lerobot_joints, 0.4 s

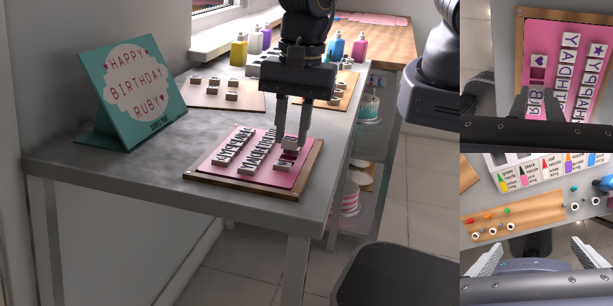R joints -27 13 4 105 -19 73 38, 365 -95 270, 0 0 -100, 0 -100 0, 110. L joints 30 25 -34 106 7 36 35, 261 540 50, 0 0 -100, 98 18 0, 25. Torso joints 491. Camera 16 1236 322, 42 -82 -39, -88 -48 6
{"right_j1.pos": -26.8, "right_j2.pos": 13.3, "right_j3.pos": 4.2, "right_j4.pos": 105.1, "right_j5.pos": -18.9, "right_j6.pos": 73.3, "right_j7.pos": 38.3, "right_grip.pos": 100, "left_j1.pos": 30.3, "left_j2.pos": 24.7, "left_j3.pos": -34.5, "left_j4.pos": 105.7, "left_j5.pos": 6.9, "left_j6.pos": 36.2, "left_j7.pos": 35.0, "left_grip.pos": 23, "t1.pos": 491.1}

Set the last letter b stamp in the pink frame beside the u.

{"right_j1.pos": -26.8, "right_j2.pos": 13.3, "right_j3.pos": 4.2, "right_j4.pos": 105.1, "right_j5.pos": -18.9, "right_j6.pos": 73.3, "right_j7.pos": 38.3, "right_grip.pos": 100, "left_j1.pos": 30.3, "left_j2.pos": 25.0, "left_j3.pos": -34.4, "left_j4.pos": 105.9, "left_j5.pos": 7.0, "left_j6.pos": 35.7, "left_j7.pos": 35.2, "left_grip.pos": 14, "t1.pos": 491.1}
